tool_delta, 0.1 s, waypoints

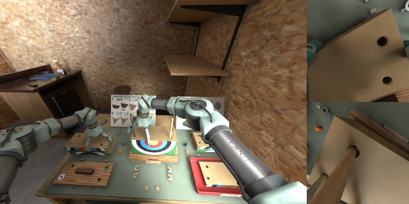R -70 525 455, -11 99 -2, 99 11 -4, 142, tips 0 -91 141, 80 47 141, -81 47 140. L -378 617 465, 0 100 0, 100 0 -2, 135, tips 0 80 145, 65 -34 149, -65 -34 148. Base. Camera 714, 0 53 85, 100 0 0

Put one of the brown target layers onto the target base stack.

R498497473500500500500t500501500i499499501m501499501 L500506448500500500485t500483504i456514501m545516501 B500500500
